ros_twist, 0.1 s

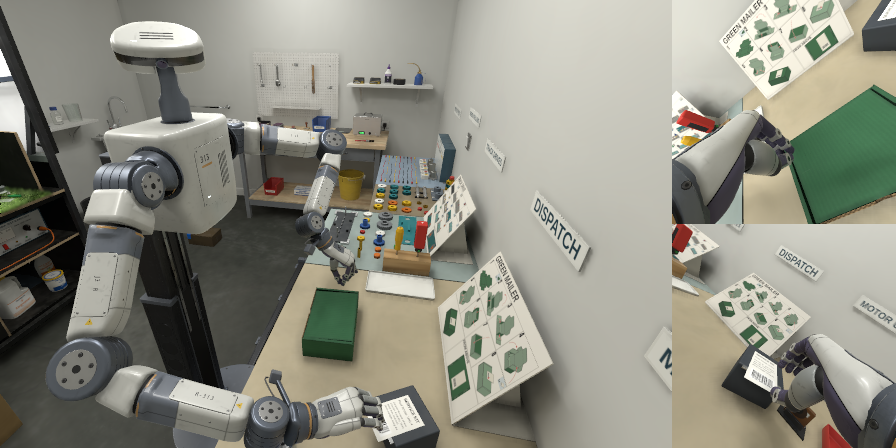R 585 -350 129, 50 28 -82, 72 39 57, 31, tips 15 24 124, 21 70 125, 4 70 125, -12 71 122, -27 73 109. L 469 79 143, 0 0 -100, -100 -4 0, 0, tips 15 -41 124, 22 -51 126, 4 -50 125, -12 -51 122, -28 -90 109. Base. Camera 592 -765 812, -15 87 -47, 98 17 1

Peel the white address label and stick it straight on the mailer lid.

right_twist: {linear: {x: 0.023, y: 0.004, z: -0.039}, angular: {x: 0.00, y: 0.00, z: 0.00}}
right_gripper: {position: 0.031}
right_thumb: {thumb_x: 0.000, thumb_y: 0.000, thumb_z: 0.000}
right_index: {index_x: 0.000, index_y: 0.000, index_z: 0.000}
right_middle: {middle_x: 0.000, middle_y: 0.000, middle_z: 0.000}
right_ring: {ring_x: 0.000, ring_y: 0.000, ring_z: 0.000}
right_little: {little_x: 0.000, little_y: 0.000, little_z: 0.000}
left_twist: {linear: {x: 0.000, y: 0.000, z: 0.000}, angular: {x: 0.00, y: 0.00, z: 0.00}}
left_gripper: {position: 0.000}
left_thumb: {thumb_x: 0.000, thumb_y: 0.000, thumb_z: 0.000}
left_index: {index_x: 0.000, index_y: 0.000, index_z: 0.000}
left_middle: {middle_x: 0.000, middle_y: 0.000, middle_z: 0.000}
left_ring: {ring_x: 0.000, ring_y: 0.000, ring_z: 0.000}
left_little: {little_x: 0.000, little_y: 0.000, little_z: 0.000}
cmd_vel: {linear: {x: 0.000, y: 0.000}, angular: {z: 0.00}}
